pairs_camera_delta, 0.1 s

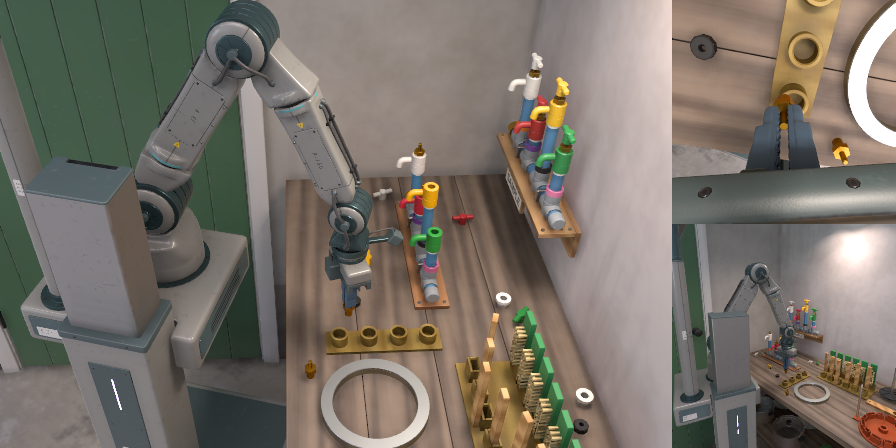R 26 148 1413, 0 77 64, 33 61 -72, 6. Base. Camera 1898, 1 -76 -64

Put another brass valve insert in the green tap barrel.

position x=+34 y=-42 z=+1 rotation rx=+0.0 ry=-3.0 rz=-2.0 grip=-6
